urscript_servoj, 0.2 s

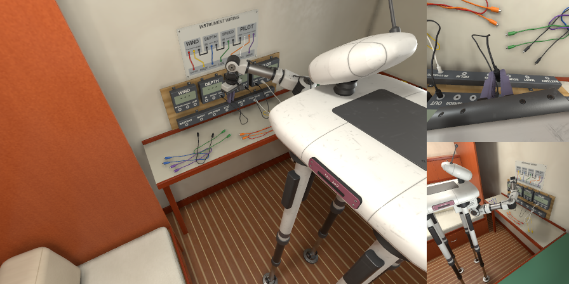R joints 43 100 -72 95 96 -100 35, 778 52 1012, 15 4 -99, -31 95 -1, 12. Torso joints 567. Base. Camera -188 524 1705, 69 -24 -68, -42 -90 -11
servoj([0.7537, 1.7416, -1.2495, 1.6551, 1.6746, -1.7509, 0.6151])
rq_move(228)
set_torso([0.567])
set_base([0.000, 0.000, 0.0000])

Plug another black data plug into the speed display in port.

servoj([0.7929, 1.7348, -1.2845, 1.5844, 1.6397, -1.7392, 0.7004])
rq_move(255)
set_torso([0.568])
set_base([0.000, 0.000, 0.0001])
